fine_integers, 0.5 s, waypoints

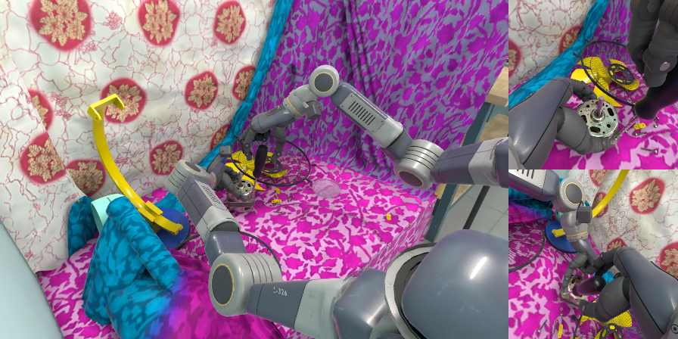R 618 -50 183, 5 15 -99, 68 72 14, 46, tips 15 16 124, 24 77 125, 6 78 126, -10 41 66, -22 39 60. L 675 -16 60, -28 -58 -76, -91 43 0, 68, tips 15 -6 125, 24 -88 126, 7 -89 126, -11 -43 56, -22 -42 51. Camera 73 441 675, 61 -52 -59, -66 -75 -2
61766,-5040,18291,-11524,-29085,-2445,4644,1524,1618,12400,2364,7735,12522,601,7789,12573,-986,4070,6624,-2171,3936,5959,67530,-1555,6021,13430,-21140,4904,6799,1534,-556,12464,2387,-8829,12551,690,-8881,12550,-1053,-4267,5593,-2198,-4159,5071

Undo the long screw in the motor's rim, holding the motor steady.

61764,-4935,18431,-23803,-18910,-2562,4630,1531,1628,12401,2361,7740,12519,599,7794,12569,-986,4071,6634,-2155,3938,5967,67503,-1566,6050,13422,-21137,4903,5332,1875,-4872,11561,2219,-6741,12373,632,-6499,11971,-1075,-4290,5576,-2122,-4081,5137
